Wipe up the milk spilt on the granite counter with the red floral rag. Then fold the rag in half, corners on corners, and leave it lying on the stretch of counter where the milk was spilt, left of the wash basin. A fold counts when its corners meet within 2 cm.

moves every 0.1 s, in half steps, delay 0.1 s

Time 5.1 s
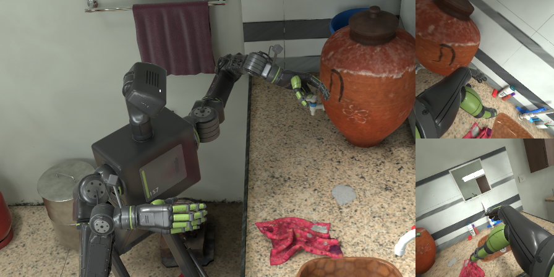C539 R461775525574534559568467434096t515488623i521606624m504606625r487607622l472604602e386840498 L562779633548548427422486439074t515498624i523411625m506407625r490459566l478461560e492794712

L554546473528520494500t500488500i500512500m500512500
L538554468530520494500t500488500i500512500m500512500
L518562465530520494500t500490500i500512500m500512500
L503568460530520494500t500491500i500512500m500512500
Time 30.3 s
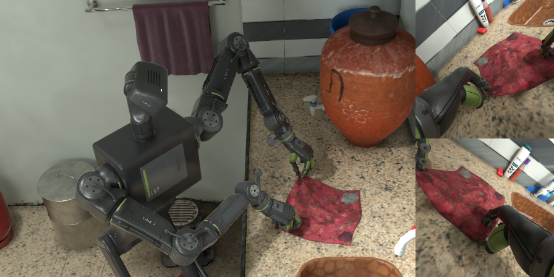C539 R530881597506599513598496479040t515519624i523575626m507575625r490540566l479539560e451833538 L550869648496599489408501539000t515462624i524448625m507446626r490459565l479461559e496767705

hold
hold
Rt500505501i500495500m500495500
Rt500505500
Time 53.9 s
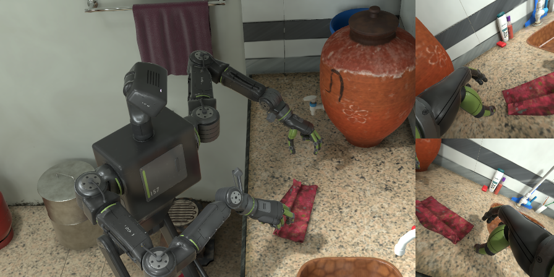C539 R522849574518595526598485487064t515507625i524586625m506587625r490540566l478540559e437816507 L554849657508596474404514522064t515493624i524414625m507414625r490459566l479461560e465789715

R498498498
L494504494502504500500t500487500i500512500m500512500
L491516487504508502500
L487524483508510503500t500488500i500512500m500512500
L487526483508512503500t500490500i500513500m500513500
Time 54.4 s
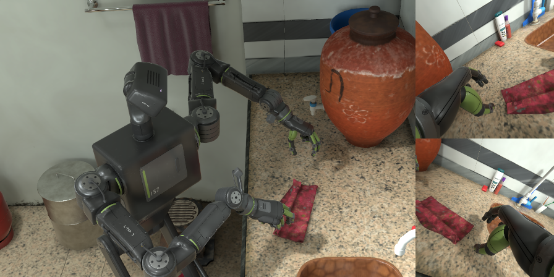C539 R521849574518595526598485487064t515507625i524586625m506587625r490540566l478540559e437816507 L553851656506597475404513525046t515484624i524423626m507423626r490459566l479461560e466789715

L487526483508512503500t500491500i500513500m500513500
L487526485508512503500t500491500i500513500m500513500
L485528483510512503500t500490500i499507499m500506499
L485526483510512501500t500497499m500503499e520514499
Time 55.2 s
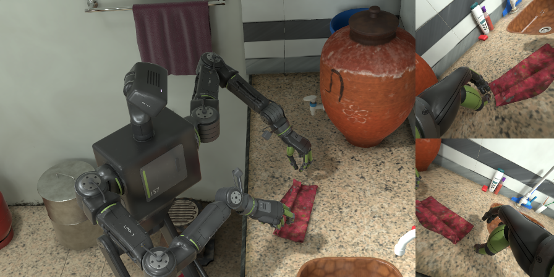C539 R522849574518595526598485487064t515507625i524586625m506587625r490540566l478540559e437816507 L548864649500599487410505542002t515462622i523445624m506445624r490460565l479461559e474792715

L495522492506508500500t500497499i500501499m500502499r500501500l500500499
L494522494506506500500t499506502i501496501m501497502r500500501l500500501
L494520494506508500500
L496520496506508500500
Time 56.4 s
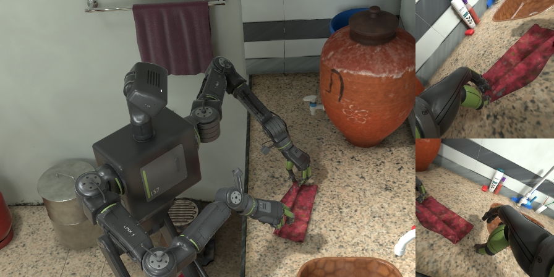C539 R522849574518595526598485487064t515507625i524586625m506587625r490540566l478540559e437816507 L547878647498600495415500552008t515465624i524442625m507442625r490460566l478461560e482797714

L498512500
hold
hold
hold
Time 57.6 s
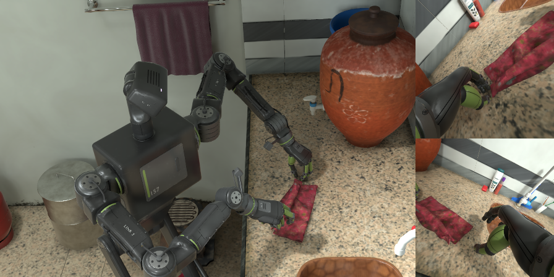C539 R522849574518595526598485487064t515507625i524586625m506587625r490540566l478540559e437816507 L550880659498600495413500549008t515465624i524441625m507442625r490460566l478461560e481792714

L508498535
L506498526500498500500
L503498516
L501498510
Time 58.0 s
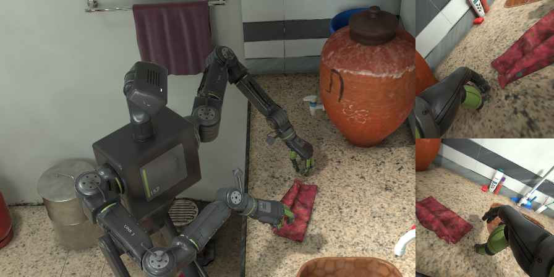C539 R522849574518595526598485487064t515507625i524586625m506587625r490540566l478540559e437816507 L552880666498600495412500547008t515465624i524441625m507442625r490460566l478461560e484784713

hold
hold
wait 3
L498498500
Le500504500
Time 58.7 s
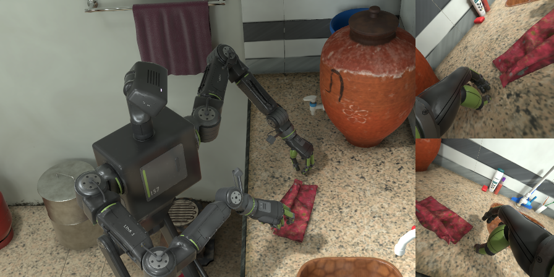C539 R522849574518595526598485487064t515507625i524586625m506587625r490540566l478540559e437816507 L552880667498600495412500547008t515465624i524441625m507442625r490460566l478461560e485783713

hold
hold
L498498500
L498496500
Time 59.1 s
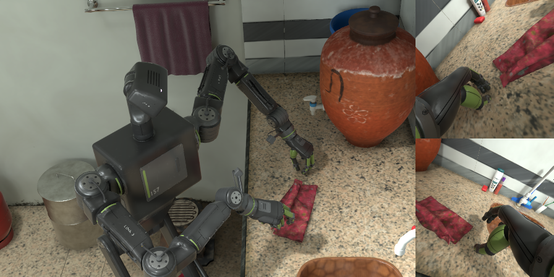C539 R522849574518595526598485487064t515507625i524586625m506587625r490540566l478540559e437816507 L552880667498600495412500547008t515465624i524441625m507442625r490460566l478461560e484783713

L498488500
L498478498
L498470498
L498466498
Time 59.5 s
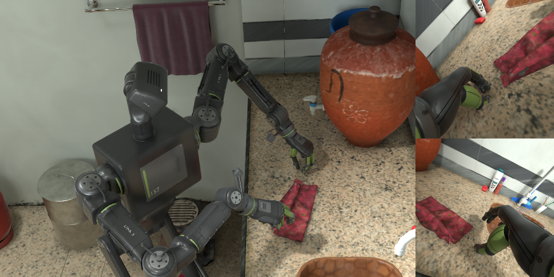C539 R522849574518595526598485487064t515507625i524586625m506587625r490540566l478540559e437816507 L552878667498600495412500547008t515465624i524441625m507442625r490460566l478461560e484781712

L500458502496494498500
L504448504490486495500
L506436504486480493500
L508428506483476491500
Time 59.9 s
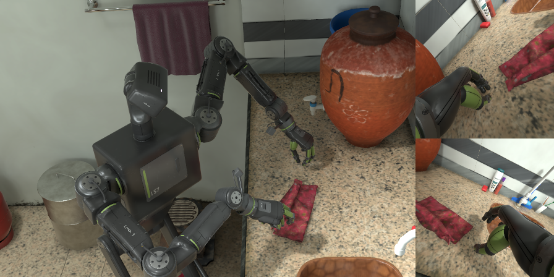C539 R522849574518595526598485487064t515507625i524586625m506587625r490540566l478540559e437816507 L553869667500600492410503543008t515465624i524441625m507442625r490460566l478461560e482772710

L508424506481474491500
L510428507483476491500
L506454502488486493500
L500484500
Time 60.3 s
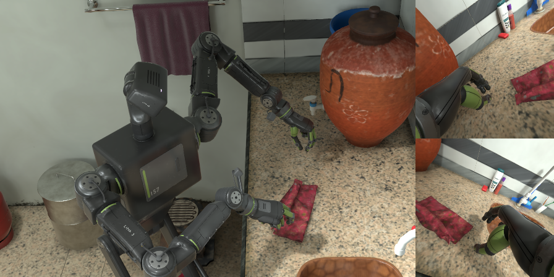C539 R521849574518595526598485487064t515507625i524586625m506587625r490540566l478540559e437816507 L556854669509598480404514525008t515465624i524441625m507442625r490460566l478461560e471767710

hold
hold
L500498498
hold
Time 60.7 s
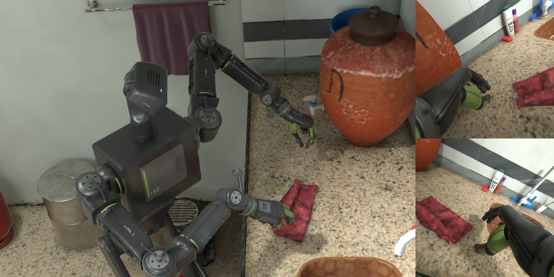C539 R522849574518595526598485487064t515507625i524586625m506587625r490540566l478540559e437816507 L556852669511597478404516523008t515465624i524441625m507442625r490460566l478461560e469768710

R499504508498500498500t500511500i500488500m500488500 L497504486502502502500e499524508
R502514526496498496500 L498512470504502502500e499558518
R505522542492498496500t500510500i500488500m500488500 L503518460506500502500e509568519
R507526549492498496500t500510500i500488500m500488500 L505520456506500504500e523560513
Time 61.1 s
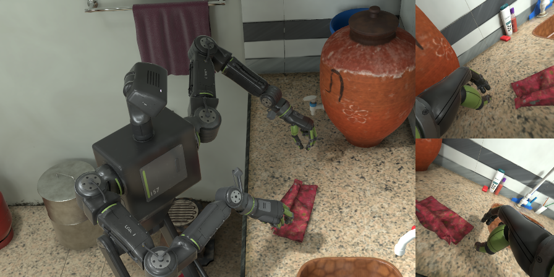C539 R522851576519595525598484488047t515515625i524577625m506578625r490540566l478540559e438817508 L556853666509597479404514524008t515465624i524441625m507442625r490460566l478461560e468774712

R507530551492498494500t500510500i500488500m500488500 L503524450506502504500
R507528549492498494500t500511500i500488500m500488500 L501522448506502504500
R505528548492496494500t500512500i500494500m500489500 L501522450506502504500
R505528548492496494500t500511500i500494500m500495500 L501522450506502504500
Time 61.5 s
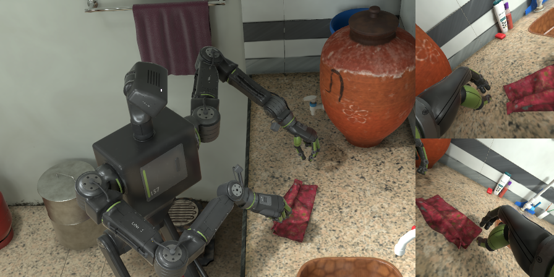C539 R524857587522596519597480490021t515527625i524563626m506563625r490540566l478540559e444821516 L557859657506598483404510525008t515465624i524441625m507442625r490460566l478461560e474787715

R505528548492498494500t500506500m500496500e521526547 L501524450506502504500
R505526544492498494500t500505498i499497499m500497499e513540549 L501522454508502503500
R504526536t500501500i500498500m500499500e505544544 L500522462508502503500
R502526526498500498500e502536536 L498524470506502502500
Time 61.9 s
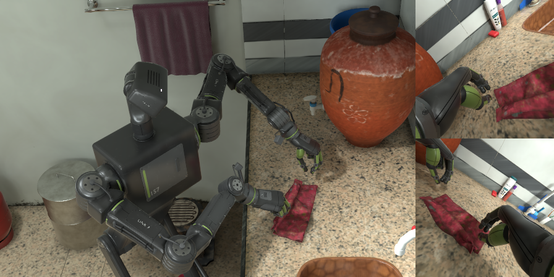C539 R526864597525596514597475494005t515537625i524557625m506557625r490540566l478540559e448827526 L557864646502599487404506527008t515465624i524441625m507442625r490460566l478461560e484794714

R501526522t500499500e498532530 L497526478506500502500
R499526518 L497526484506500502500
R499526518e507506518 L497528488506500500500
R499524514e513488511 L499526488506500500500
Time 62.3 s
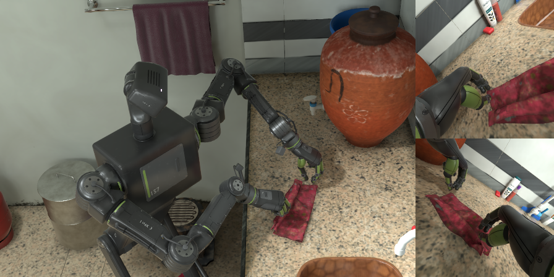C539 R527870602526596513597475494004t515537624i524556626m506557625r490540566l478540559e448834532 L557870642500600492404502528008t515465624i524441625m507442625r490460566l478461560e492798712

R497522512e515482509 L499522490506500500500
R498520506e512482507 L498520494
R498518502e510484505 L496518498
R498516500e510486505 L496516498
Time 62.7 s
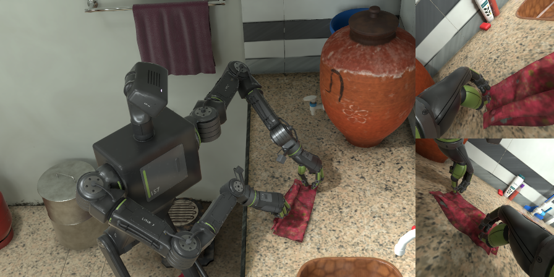C539 R527876605526596513596474494004t515537624i524556626m506557625r490540566l478540559e450831533 L557876640500600495404501528008t515465624i524441625m507442625r490460566l478461560e496800710

R498516500e510488505 L498516498
R498516500e510486505 L498516500
R498514500e508488504 L498514500
Re506490504
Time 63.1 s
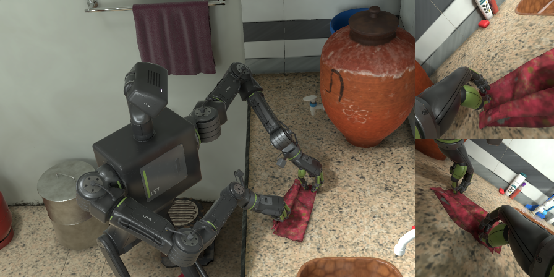C539 R527879605527596513596474494004t515537624i524556626m506557625r490540566l478540559e452828533 L557880640500600495404501528008t515465624i524441625m507442625r490460566l478461560e497802710

R498502498
Lm500499501
Rt499500501
R498500498
R501500492t499499501 Lm500498501
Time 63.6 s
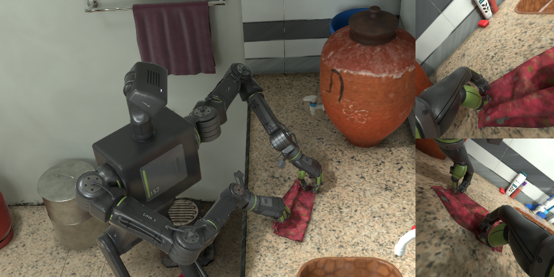C539 R527880605527596513596474494003t516538624i524556626m506557625r490540566l478540559e452827534 L557881640500600495404502528008t515465624i524441625m506442625r490460566l478461560e498802710

R501502486e494506496
R501502482e492508494
R501500482t499497501e494508494
R503500484e494506494 Lm500498502
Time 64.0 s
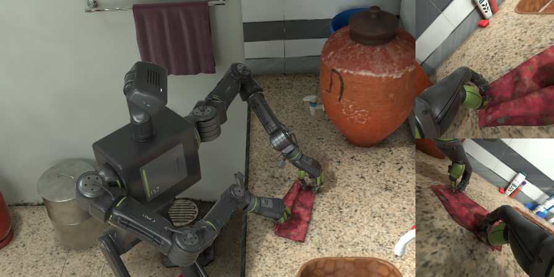C539 R527880603526596513596474494002t516539624i524556626m506557625r490540566l478540559e451827532 L557881640500600495404502528008t515465624i524441625m506442625r490460566l478461560e498802709

R503502484t498496501e494508496
R503502484t498496500e494506494 L498502500
R501502484e494506494
Rt497496500 L498502500500500502500
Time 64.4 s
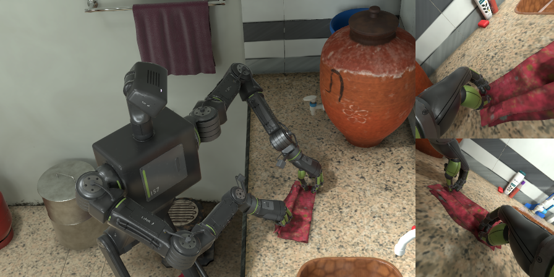C539 R528880600527596513596474494003t516538625i524556626m506557625r490540566l478540559e450828531 L557881640500600495404502528008t515465624i524441625m506442625r490460566l478461560e498802710

Lm500497502
hold
Lm500496502
R500498496
R500488496e498502500
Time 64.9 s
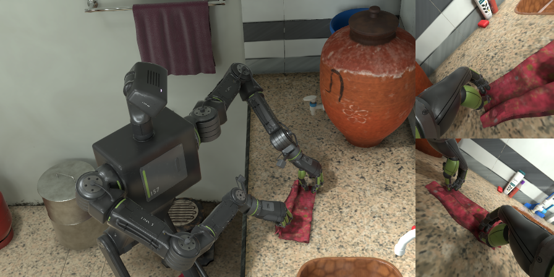C539 R528880599527596513596474494004t515537624i524556626m506557625r490540566l478540559e450829530 L557881640500600495404501528008t515465624i524441625m506443625r490460566l478461560e498802710

R498478496t498497501e496504498
R498474498t500501500e498504500
R496474496t501502500e496506498 Lm500495501
R495474488502500502500e490512493
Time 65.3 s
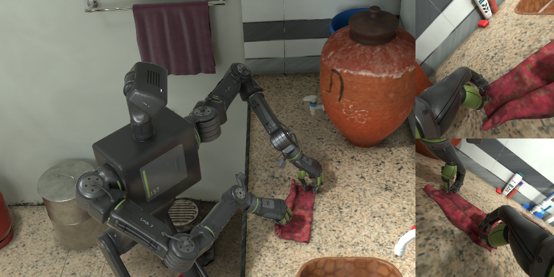C539 R528876599526596513596474494006t513535625i524556626m506557625r490540566l478540559e449829529 L557881640500600495404501528008t515465624i524441625m506443625r490460566l478461560e498802710

R491476477504502504500t501502500e483518489 Lm501495502
R486478465503504508500t501501500e479516483
R481478459505506510500e482504475
R479480455507506512500
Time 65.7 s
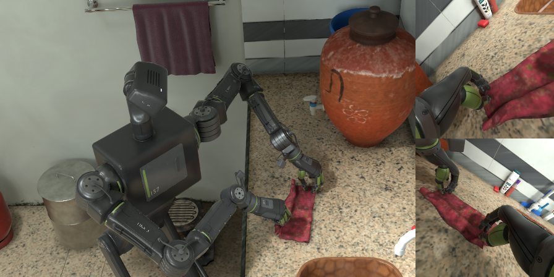C539 R526871593522596515597479492004t515537625i524556626m506557625r490540566l478540559e445832526 L557881640500600495404501528009t515465624i524441625m506442625r490460566l478461560e498802709

R483480459505506510500
R490488475
hold
Lm500496503
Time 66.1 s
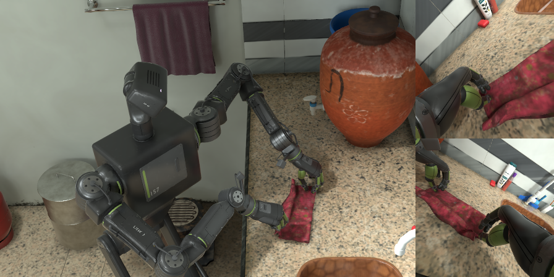C539 R522868587517597517598485488004t515537625i524556626m506557625r490540566l478540559e442830520 L557881640500600495404501528009t515465624i524441625m507442625r490460566l478461560e498802710

hold
Lm500495503
hold
L498496500
L498484500
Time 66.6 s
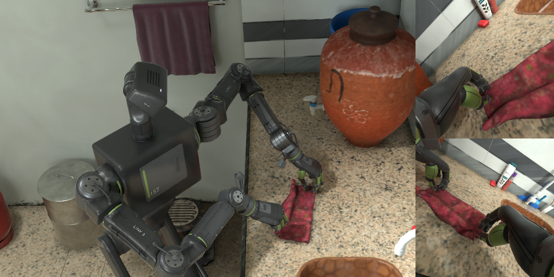C539 R523869587517597517598485488004t515537625i524556626m506557625r490540566l478540559e442830520 L557881640500600495404501528009t515465624i524441625m506442625r490460566l478461560e498802709

L498476500
L496472500m500500499
L496472498m500503498
L498472500m500504498
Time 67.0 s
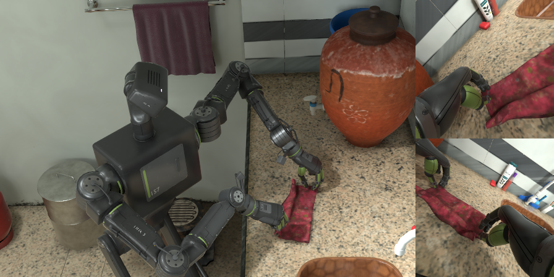C539 R523869587517597517598485488004t515537625i524556626m506557625r490540566l478540559e442830520 L557876640500600495404501528011t515465624i524441625m506438627r490460566l478461560e497800710

L498480500
hold
hold
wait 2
R502500504500500504500t500492500i500508500m500507500 L484488507t500508500i500491500m500491500e477500509
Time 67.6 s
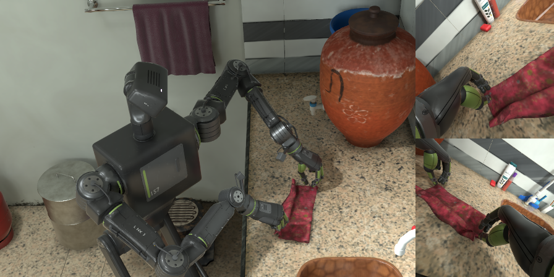C539 R523869587517597517598485488004t515537625i524556626m506557625r490540566l478540559e442830520 L557873640499600495404501528009t515465624i524441625m506441626r490460566l478461560e496799710

R503502508499502508500t500486500i500514500m500514500 L469478516t500511500i500489500m500489500e459496511
R503500510499502508500 L463476520t500509500
R503500512499502508500 L461478520
R505502510497502510500 L463484516496498502500
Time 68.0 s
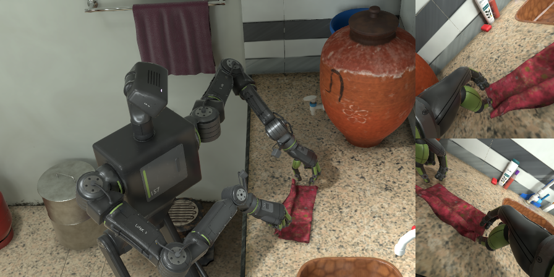C539 R523869588513598517599489487027t515526625i524568626m506568625r490540566l478540559e444829522 L552870643500600495404501528028t515474624i524432625m506431625r490460566l478461560e489798713

R507502510497502510500 L467490516494498504500
R507502510497502508500 L469498514492496503500
R505500510499500508500 L469502512492496503500
L480502507494496504500
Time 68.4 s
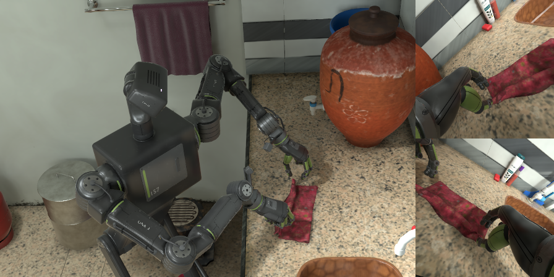C539 R525870591507599515599496485032t515523625i524570626m506571626r490540566l478540559e448828527 L545868646498600491403501526030t515476624i524430625m506430626r490460566l478461560e479795715

hold
hold
hold
hold
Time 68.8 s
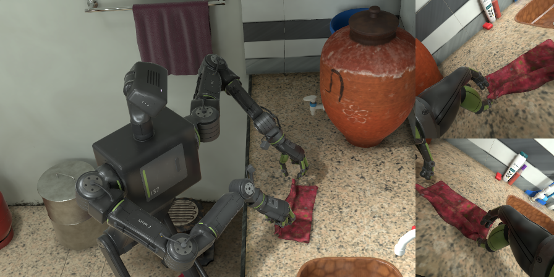C539 R525870592504599515599498486032t515523625i524570626m506571626r490540566l478540559e449827528 L543868647497599488403500524030t515476624i524430625m506430626r490460566l478461560e475794715

R498500500
L500498500
hold
hold
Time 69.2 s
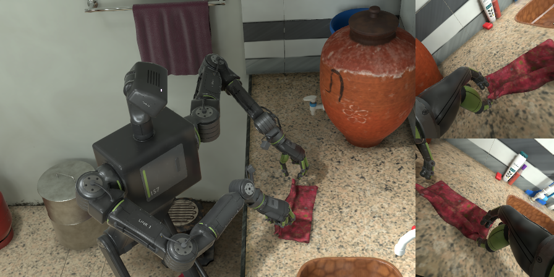C539 R525870592504599515599498486032t515523625i524570626m506571626r490540566l478540559e449827528 L543868647497599488403500524030t515476624i524430625m506430626r490460566l478461560e476794715

L498498500
hold
R500500500498500498500 L498500500
R502510500494502494500 L498510498
R504520500489502491500 L498520496
R504526502487502489500e501518518 L498524498
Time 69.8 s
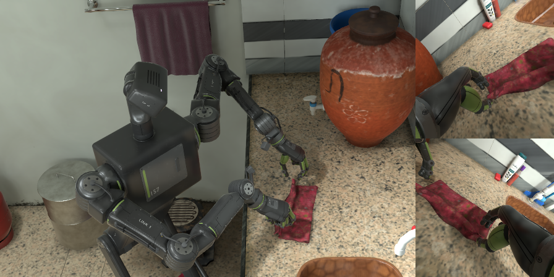C539 R526872592507599512599495485032t515523625i524570626m506571626r490540566l478540559e449827528 L543870647497599488403500524030t515476624i524430625m506430626r490460566l478461560e476794715

R504524502487502487500e495530520 L498524498
R502522500491502489500e493530518 L498522498
R500518500494500494500e493524516 L498518498
R500516498e495518512 L498514498e510500499
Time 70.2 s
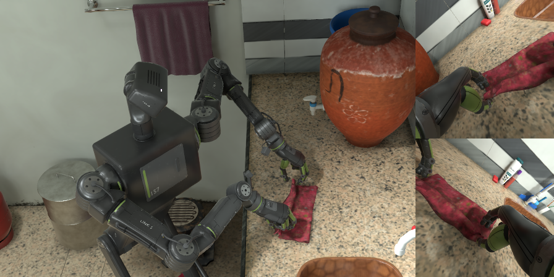C539 R527877592515599504598486485032t515523625i524570626m506571626r490540566l478540559e448832532 L543876647497599488403499524030t515476624i524430625m506430626r490460566l478461560e477798715

R500514498 L498512498e516494497
R498510498
hold
hold
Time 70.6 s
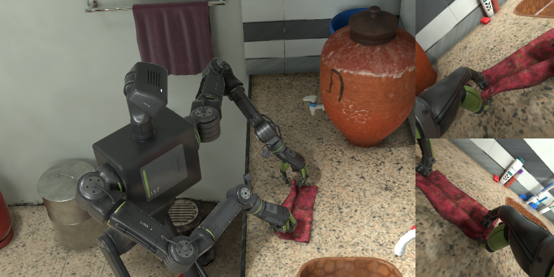C539 R527880592515599503598486485032t515523625i524570626m506571626r490540566l478540559e447835533 L543878647497599488403500524030t515476624i524430625m506430626r490460566l478461560e479798715

Rt500506500i500494500m500494500 Lt500495500i500505500m500506500
hold
Rt500506500i500494500m500494500 L500500498t500495500i500505500m500506500
Rt500505500i500494500m500494500 Lt500496500i500505500m500506500
Rt500505500i500494500m500494500 Lt500496500i500505500m500506500
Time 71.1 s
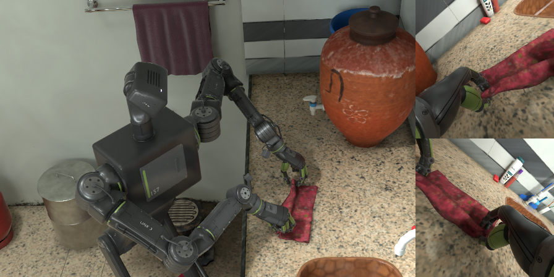C539 R527880592515599503598486485019t515530625i524564626m506564626r490540566l478540559e447835533 L543878647497599488403500525019t515471624i524436625m506437626r490460566l478461560e479798715

Rt500505500i499493500m500494500 Lt500496500i500505500m500506500
Rt500505500i499493500m500494500 Lt500496500i500505500m500506500
Rt500505500i500493500m500494500 Lt500496500i500505500m500506500
Rt500505499i500493499m500494499 Lt500496500i500506500m500506499
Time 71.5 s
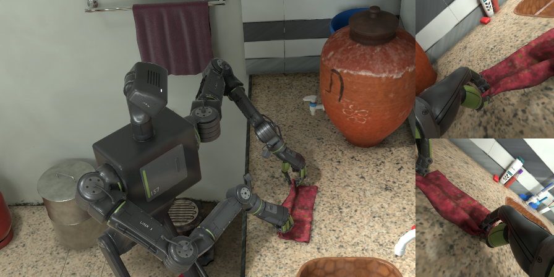C539 R527880592515599503598486485005t515535625i524555626m506557626r490540566l478540559e447835533 L543878647497599488403500525008t515466624i524442626m506444626r490460566l478461560e479798715

R498498500t500506499i500493498m500494499 Lt500496500i500506500m500506499
Rt500506500i500494499m500494500 Lt500495500i500506500m500506500
Rt500501500m500494500 Lt500495500i500506499
Rt500507498i499497499m499496498 Lt500493499i500506498
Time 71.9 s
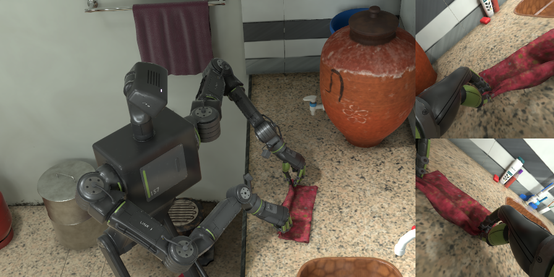C539 R527880592515599503598486485000t515536626i525550626m507552627r490540566l478540559e447835533 L543878647497599488403500525000t515464625i524448626m507450626r490460566l478461560e479798715

Rt501516495i497493498m499492496r500500498l501500499 Li499504499m499504498
Rt502524491i496490496m499490493r500500497l501500497 Lt501485495i497507497m499509495r500500498l501500498
Rt503526490i496489495m499488493 Lt502478491i496510496m498512493r500500497
R498498498r500500497 Lt502475490i496512495m498513492l501500497
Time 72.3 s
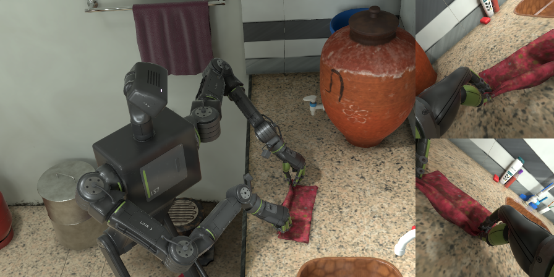C539 R527880592515599503598486485000t515536625i524550626m508551626r490540564l479540557e447835533 L543878647497599488403500524000t515463626i524450626m507450627r490460565l479461559e479798715

Rr500500497l500500498 Lr500500497
R496498498m496488494l500500498 L498498500r500500497l501500497
Rr500500497l501501498 Lm500511494r500500497
Rl501501498 Lr500500497l500500498
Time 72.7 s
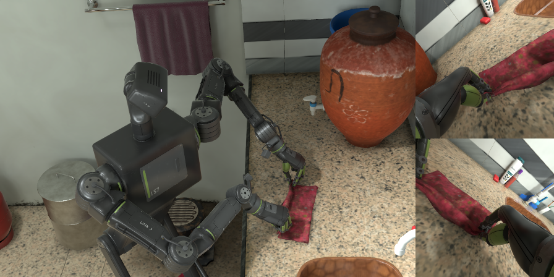C539 R527880592515599503598486485000t515537625i525550625m506551626r490540561l479540555e447835533 L543878647497599488403500524000t515462625i524450626m505452626r490460561l479461555e479798715

R496496500r500501497l500501498 Lr500500497l500500498
Rl500500498 Ll500500498
Rr500501498l500500498 Lr499499498l500499498
R496498498l500501498
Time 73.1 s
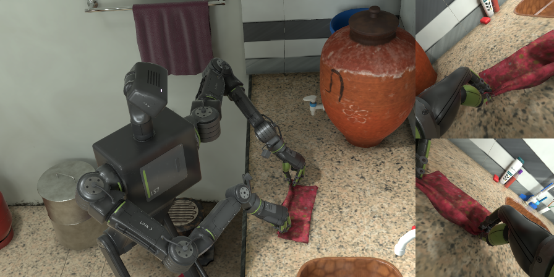C539 R527880592515599503598486485000t515537625i525550625m504551626r490541558l479541552e447835532 L543878647497599488403500524000t515463625i524450626m505452626r491460558l479461553e479798715

Rr500501499
Lr500499499l500499499
Rr499501499
R496498498r499501499 Lr500499499l500499499
L500500498r500498499
hold
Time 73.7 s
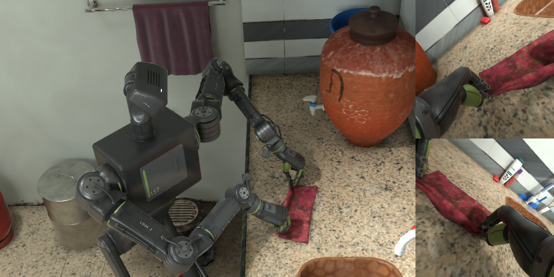C539 R526880592515599503598486485000t515537625i525550625m504551626r490542556l478542551e447835532 L543878647497599488403500524000t515463625i524450626m505453626r490458556l478459551e479798715

hold
hold
R502486496t502522492i496490496m501490494 L502486496t502479492i497510496m500509495
R506474492500502500500t502520493i497491497m501491495 L506474492t502481493i497509496
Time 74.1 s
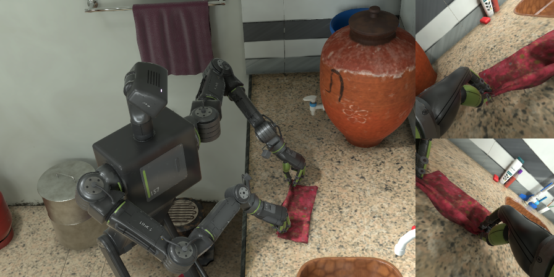C539 R526879592515599503598486485000t515537625i525550625m504551626r490543556l478542551e447835532 L543878647497599488403500524000t515463625i524450626m505453626r490457556l478458551e479799715

R513468487508508503500t502519494i497491497 L511470489496502498500t501482494i497508497m501508496
R517468481516512503500t502518494i498492497m500492496r500501500 L515472485490504495500t501483494m502506497
R522468475522518505500t502517494e505482490 L519474481486504493500t501484495i497507497
R522470473524518506500e509474489 L521476479486504493500
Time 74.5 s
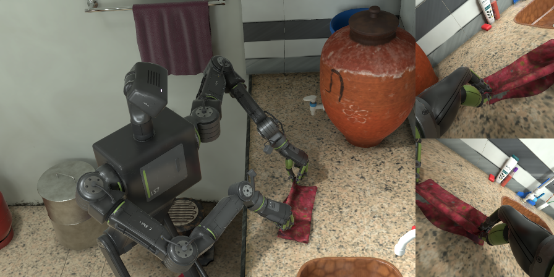C539 R529873589514599510597489478000t515536626i525549625m506551626r490543556l478542551e448833531 L546872644499599484404503526000t516463625i525450626m506453626r490457556l478458551e480796714

R515480483516512503500e506480492 L515484487490502495500t500485495m500506497
R504492492t501517495
hold
hold
